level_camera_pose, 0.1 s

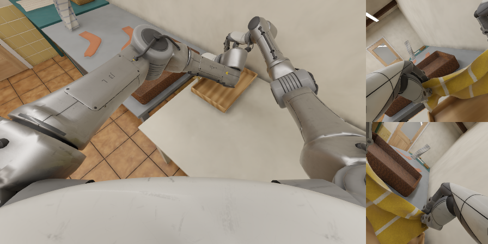R 264 486 771, -14 94 30, -69 -31 65, 0, tips 16 37 134, 24 50 134, 6 51 135, -11 51 131. L 108 489 600, -18 95 25, 66 31 -69, 0, tips 18 -49 132, 26 -65 135, 6 -65 135, -11 -60 131. Base. Head 0 60. Camera 619, 0 87 49, 100 0 0
R566622443486594530431469565000t500500500i500500500m500500500r500500500 L527622400482595525566531431000t500500500i500500500m500500500r500500500 B500500500 E500500

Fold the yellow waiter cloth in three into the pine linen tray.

R568622440486594531431469565000t502519494i498490496m500494497 L530623398t501487494i498511496m500504498
